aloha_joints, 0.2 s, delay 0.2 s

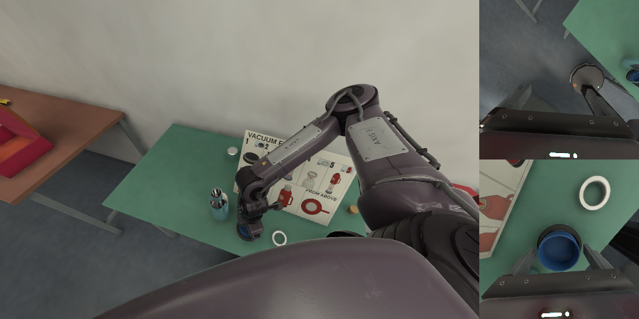R joints 89 30 -125 126 -60 -21 -89, 282 -113 42, 0 0 -100, -100 0 0, 95. L joints 10 146 -9 100 -84 55 94, 339 475 469, 0 0 -100, 0 -100 0, 110. Torso joints 775. Base. Head -18 52. Camera 126 -22 679, 58 -19 -79, -31 -95 0
[0.175, 2.548, -0.150, 1.752, -1.467, 0.961, 1.634, 1.00, 1.561, 0.525, -2.187, 2.199, -1.048, -0.360, -1.557, 0.87, 0.775, 0.000, 0.000, 0.000, -0.313, 0.908]

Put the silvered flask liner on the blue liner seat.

[0.176, 2.548, -0.151, 1.752, -1.467, 0.961, 1.634, 1.00, 1.580, 0.527, -2.168, 2.215, -1.070, -0.340, -1.526, 0.87, 0.775, 0.000, 0.000, 0.000, -0.310, 0.908]
